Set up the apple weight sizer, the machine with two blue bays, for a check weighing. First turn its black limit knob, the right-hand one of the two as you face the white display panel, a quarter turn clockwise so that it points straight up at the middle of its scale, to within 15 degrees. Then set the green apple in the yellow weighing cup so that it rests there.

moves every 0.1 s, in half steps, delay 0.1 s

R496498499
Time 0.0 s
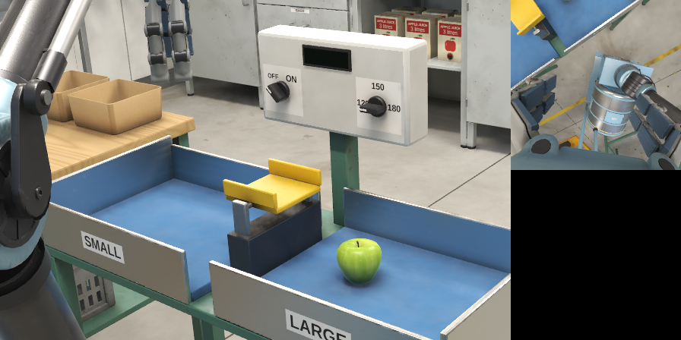C521 R471565514500600500506500400120

R501504508499496496500
R508512516496490489500
R517520528491482482500
R523526534489478476500
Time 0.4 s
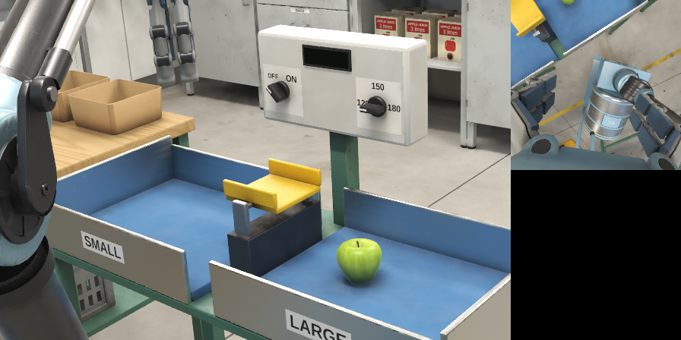C521 R472567516505600498510498401120

R527528539488476473500
R528530541488474473500
R528530541488474473500
R528530541488474473500
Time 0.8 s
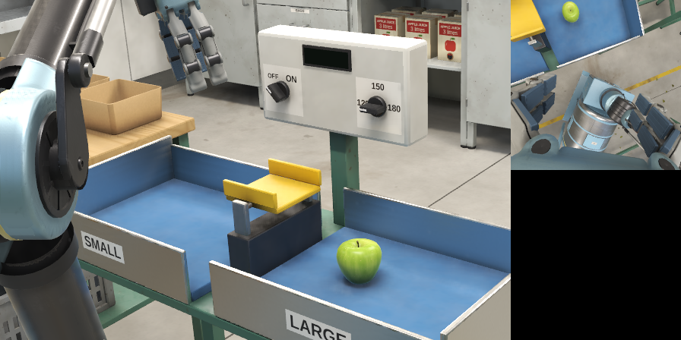C521 R479573524525597492527485405120

R528528541488474473500
R528528541488474473497
R528528541490474472500
R528530541490472472492
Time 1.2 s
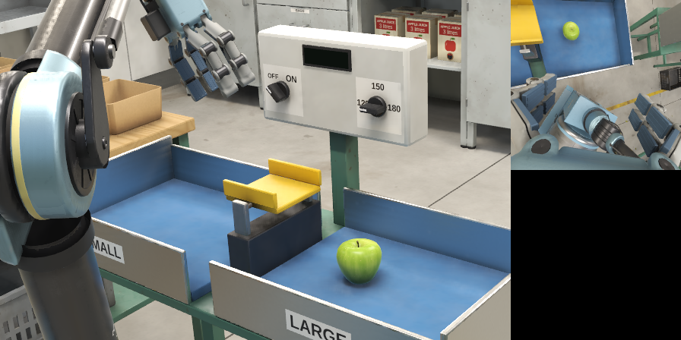C521 R486579533545589490540470413117

R530530540490472472500
R528528541488474473495
R528528541488474473500
R528528541488474473494
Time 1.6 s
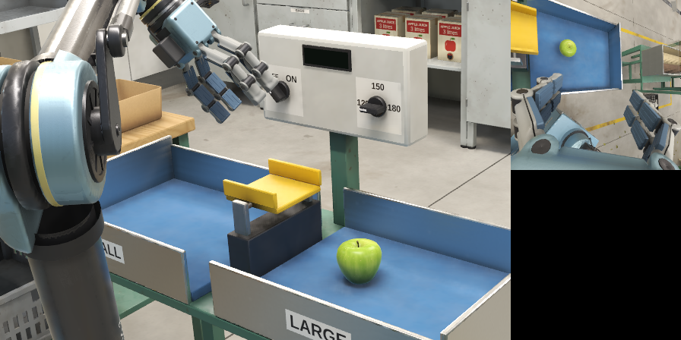C521 R492586542563577493548454425106

R528528541490474474500
R528528541490474474495
R528528541490472472500
R528528541488472473494
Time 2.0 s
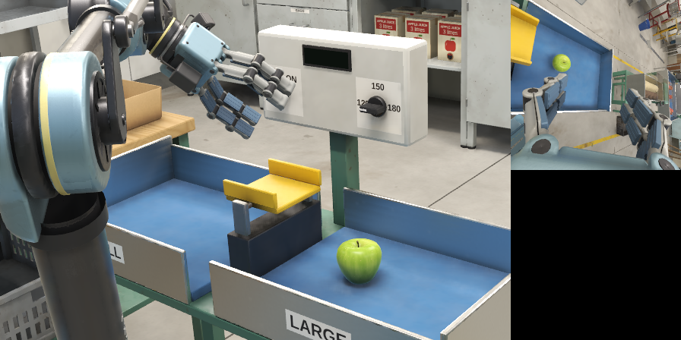C521 R499592550577563500550439439095

R528528541488472473500
R528528543489474474495
R528526543490474474500
R528524543490472472495
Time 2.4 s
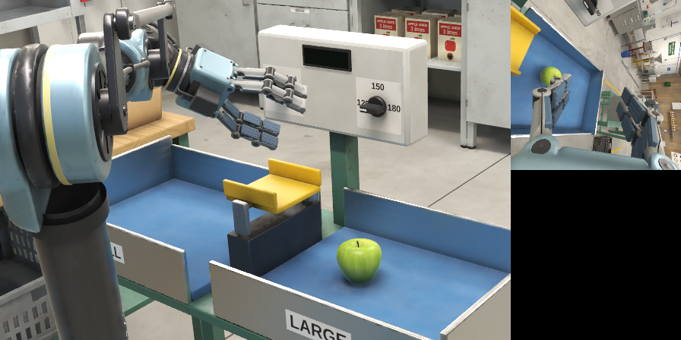C521 R506598559587548511547424455083

R528524543488472473500
R528524543489472474495
R531524544489474474500
R531522544490472474494
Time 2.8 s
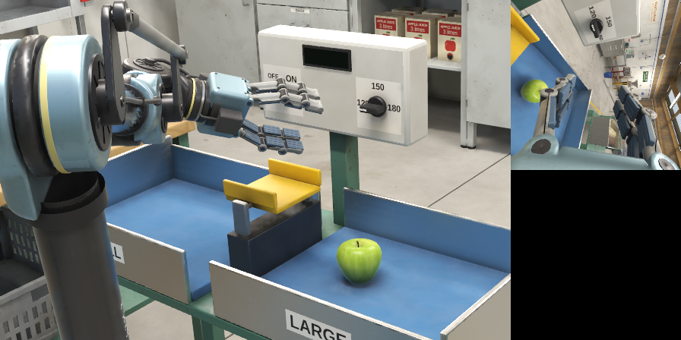C521 R512603568592531525538412471072

R529520545488472473500
R530520542488472473497
R531518544489472474500
R531518544489472474500
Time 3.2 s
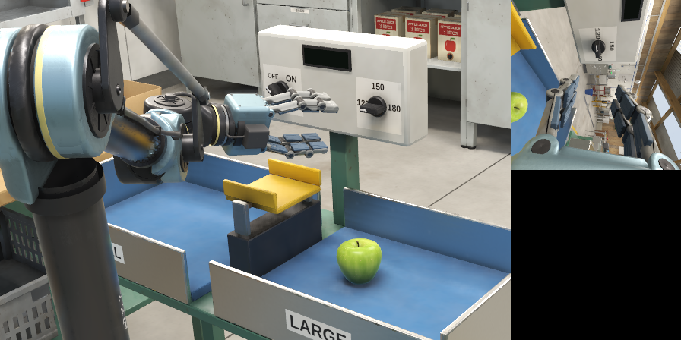C521 R519608578590516541524404485062

R532516546489474474500
R532514546488474473500
R528512541489476476500
R522508530494480483500
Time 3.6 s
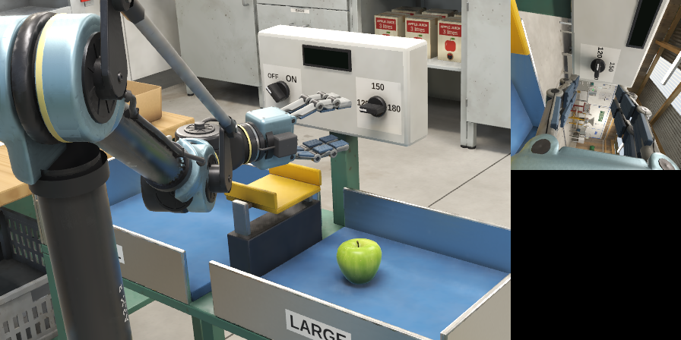C521 R527611587583503556506400497062

R513504519497488491500
hold
hold
hold
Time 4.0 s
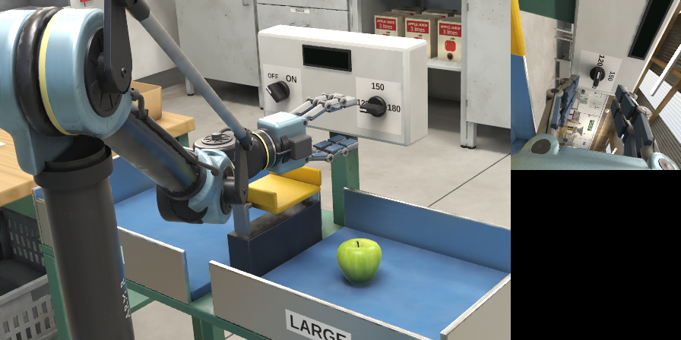C521 R529613591579500562500400500062

hold
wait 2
R496496501
hold
hold
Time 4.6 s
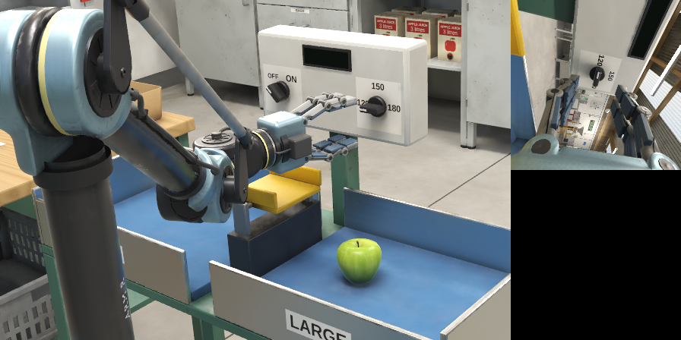C521 R529612591579500562500400500062

R501498502499500498487
R520498518
R541498536500498500476
R551498547
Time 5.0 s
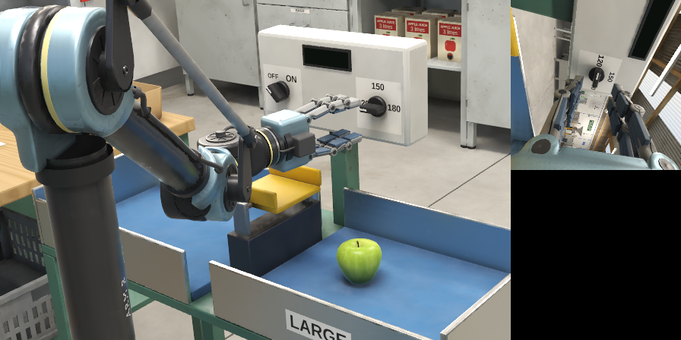C521 R532612593579500562500400500045

R546498545500500500496
R532498535
R516498522
R506498511
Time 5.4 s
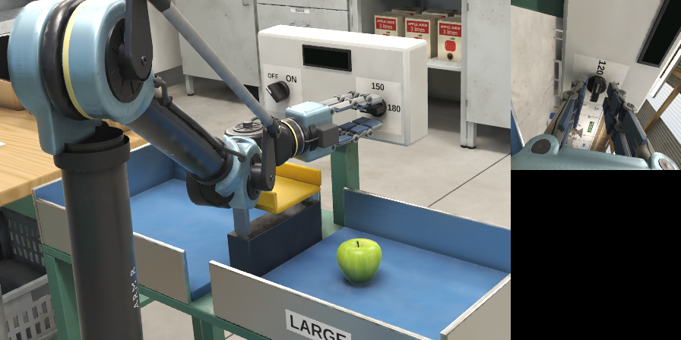C521 R541612601578500562500400500034

hold
hold
R496498499500500500466
hold
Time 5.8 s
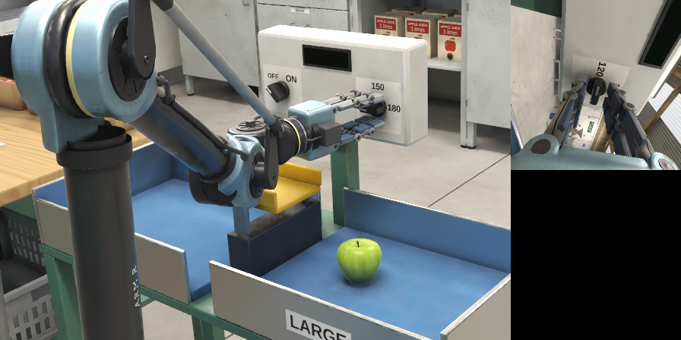C521 R542612602578500562500400500034

hold
hold
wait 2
R498498501510500511500
R498498501522500524500
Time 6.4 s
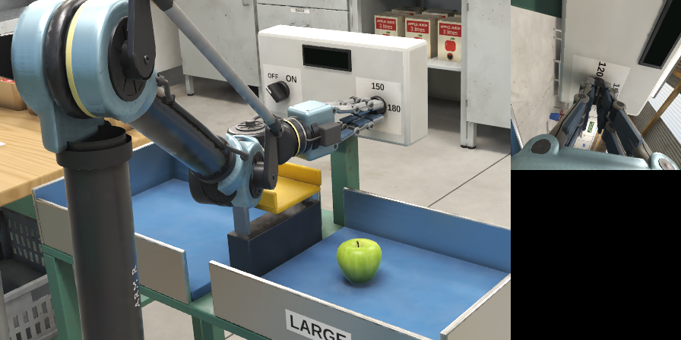C521 R542612602578500562500400500012

R498496501526500531500
R498496501526500531500
R497496499526500531500
R497496499528500530500
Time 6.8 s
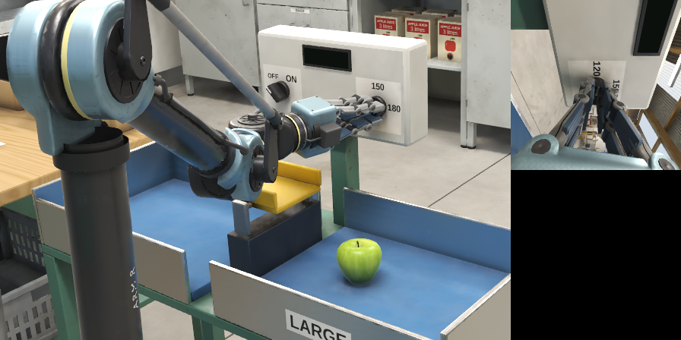C521 R542612602578505562519403483012

R497496499527500528500
R497494499527500528500
R499494498527500528500
R499494498527500528500
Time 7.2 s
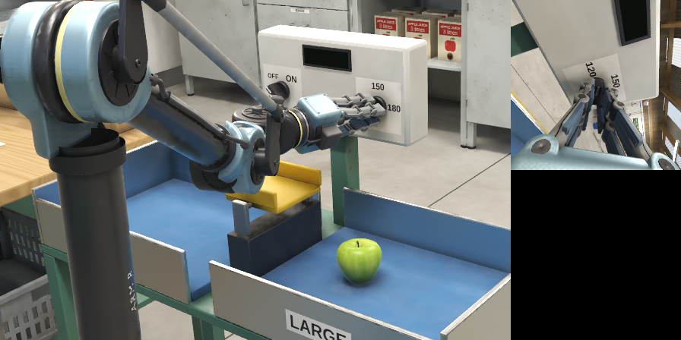C521 R542612602576509564540415465012

R499494498526502529500
R499494498526502531500
R499494498528502530500
R499494498527502528500
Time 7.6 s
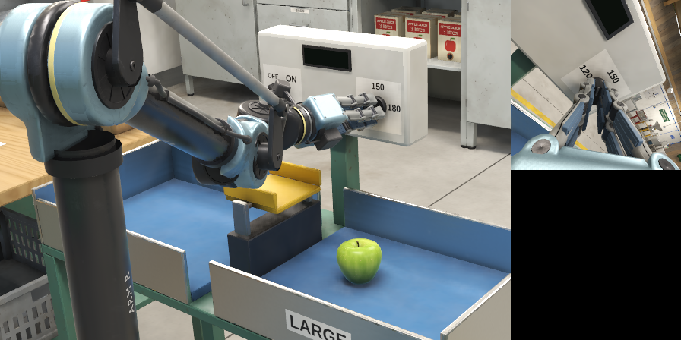C521 R542612602573513566557434451012

R499492498526502529500
R501492497526502529500
R501492497527502528500
R501492497527502528500
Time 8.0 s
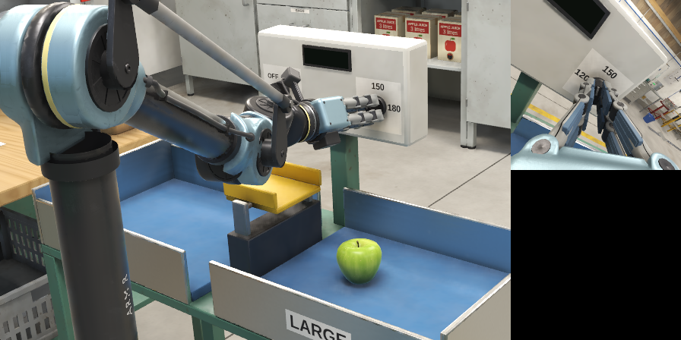C521 R542612602570516569568458440012

R501492497528502530500
R501492496526502529500
R501492496522502526500
R502492495518502521500
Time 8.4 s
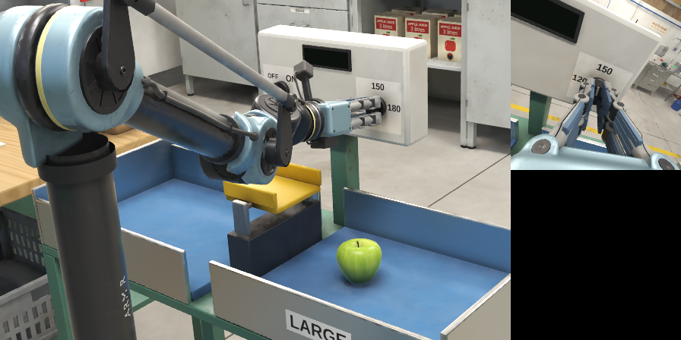C521 R542612602567517573575487435012

R502492495510502511500
R502492495503502503530
hold
R499494498
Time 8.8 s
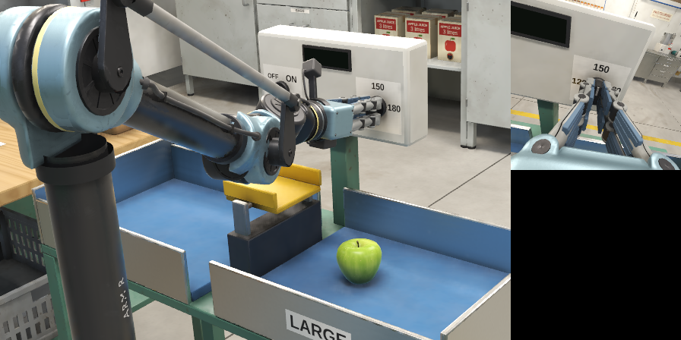C521 R542612602565518574575500434015

hold
hold
hold
hold
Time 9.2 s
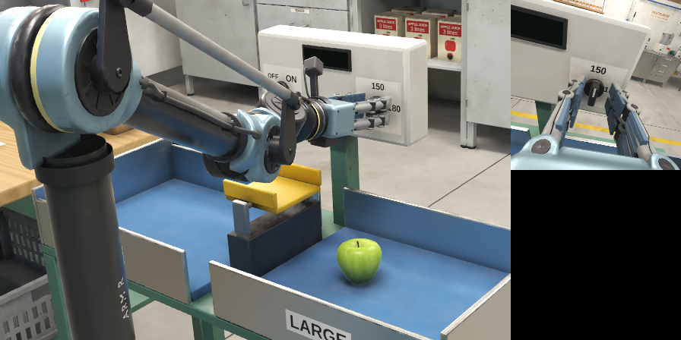C521 R543611601565518574575500434042

hold
R494500500
hold
R494500502
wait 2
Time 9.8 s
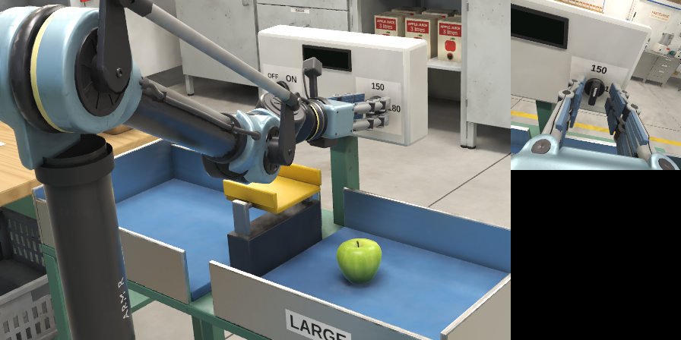C521 R542611601565518574575500434042

R481496483498500501500
R467494467495500504500
R461494457486500514500
R465498462476500522515
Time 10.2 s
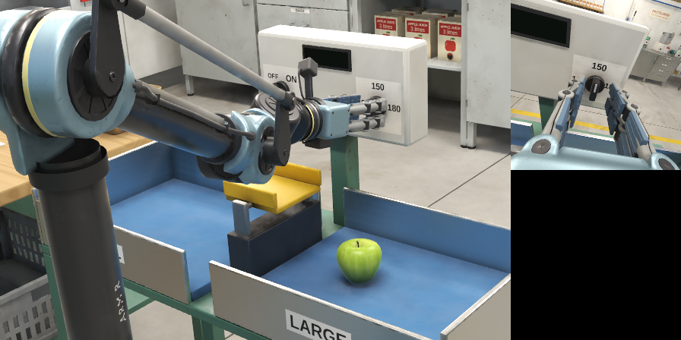C521 R539611598565519573575499434042

R462500461471500526500
R462502461471500526531
R467508457471500526500
R473514456469500526527
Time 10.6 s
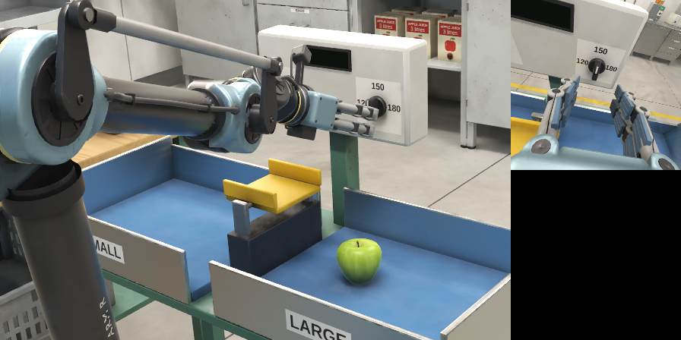C521 R532611589560543567575500433068

R480522458469500526500
R487528460469500526529
R500534464469500526500
R508540469470500528515
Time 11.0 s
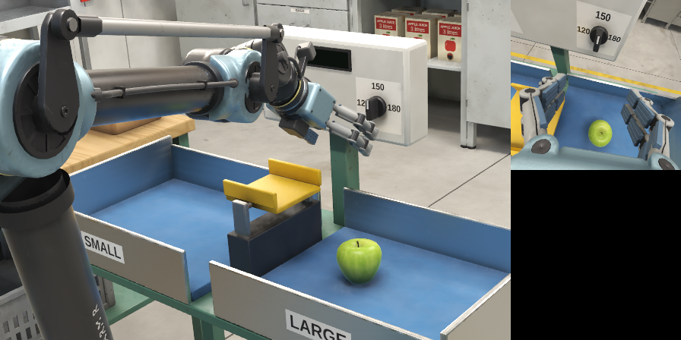C521 R529615581551564557575500434098

R514544474470502528500
R514544476469502526500
R515544477468502524500
R514546480469500526500
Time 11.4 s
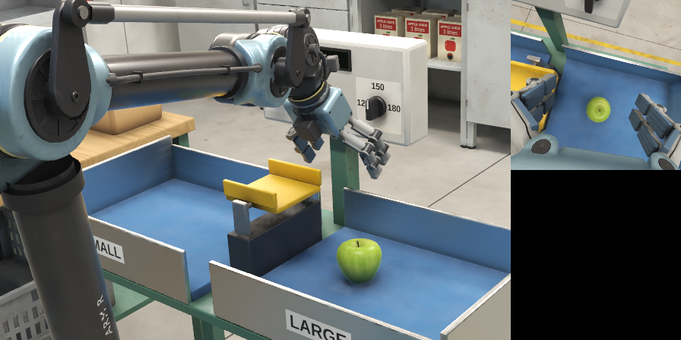C521 R530625574534585539575500434119

R513548483467502527500
R511550483467502527500
R510550486467502527500
R510548486469500526500
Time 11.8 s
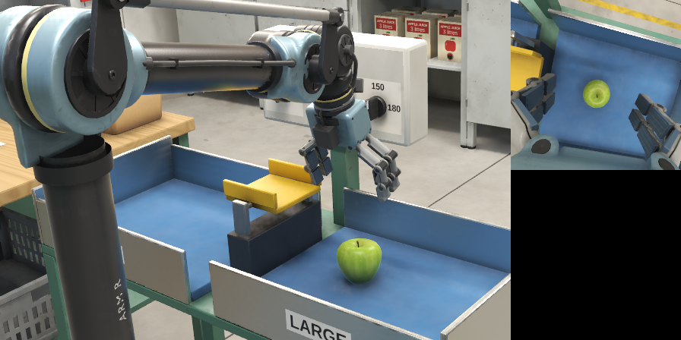C521 R533635570517597519575500434119

R507542491473500520500
R506530493481502513500
R503516497490502508500
hold
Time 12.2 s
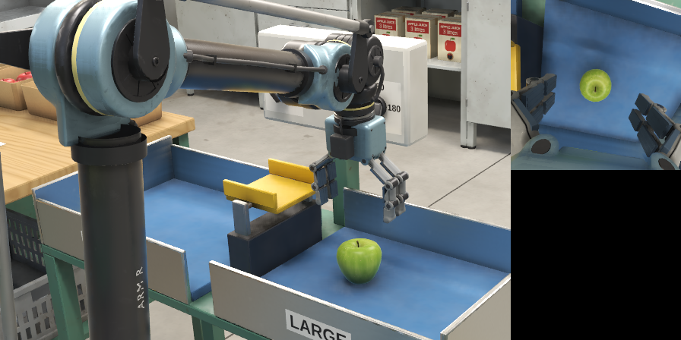C521 R534643568502600502575500434119

hold
hold
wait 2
R500498500
hold
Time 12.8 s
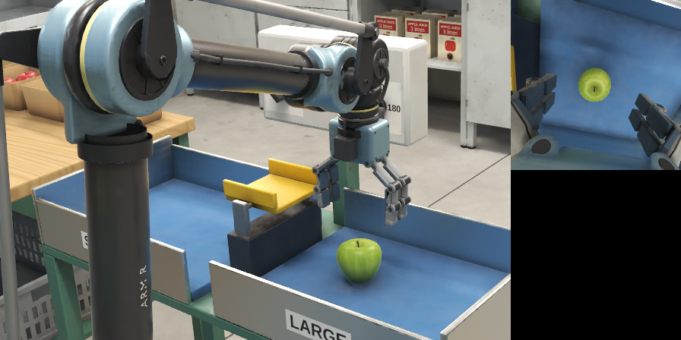C521 R535644568500600500575500433119

hold
hold
R491532493497500499487
R486566486
R487584488
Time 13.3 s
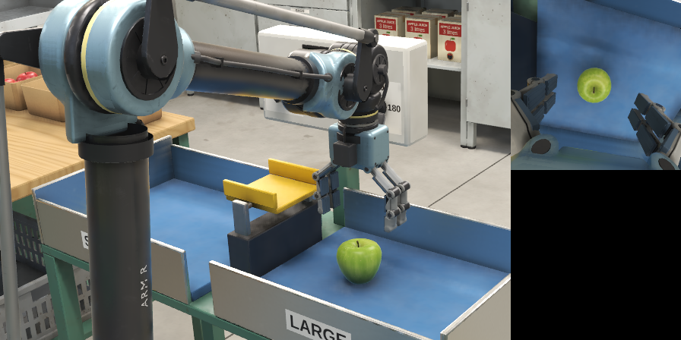C521 R534649567500600499575499434111

R493580494
R497560499
R498538501
R496516499
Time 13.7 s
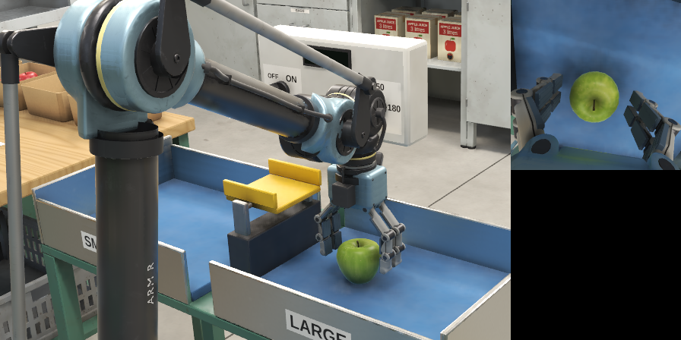C521 R533664565500600499575499433106

R498504501
hold
R498498501500500500462
hold
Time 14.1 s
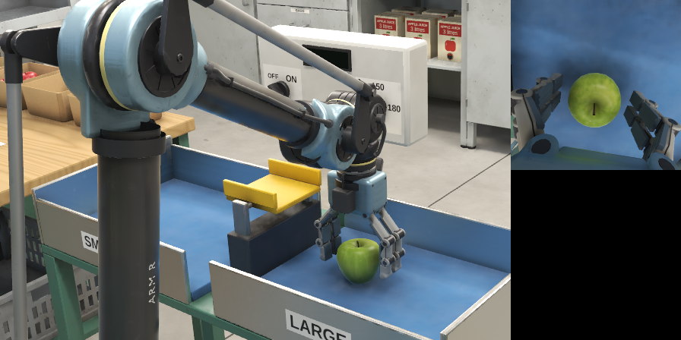C521 R533665565500600499575499433106

hold
hold
hold
hold
R498498501500500500495
